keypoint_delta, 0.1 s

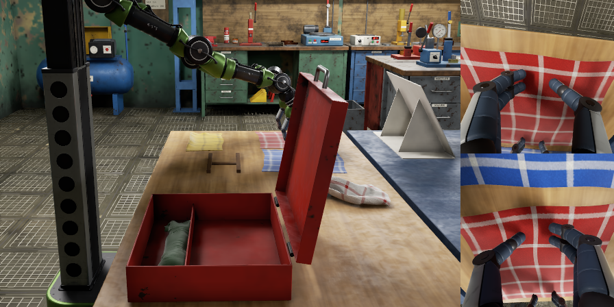R 257 521 2073, 0 100 0, -100 0 -2, 37, tips 0 -28 145, 12 27 147, -12 26 147. L 251 520 2272, 0 100 0, 100 0 1, 37, tips 0 28 145, 12 -26 147, -12 -26 147. Base. Camera 545, 0 27 96, 100 0 0

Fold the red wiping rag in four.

R500500500504500500495500500t500500500i500500500m500500500 L500499500505500501496500500t500501500i500500500m500500500 B500500500
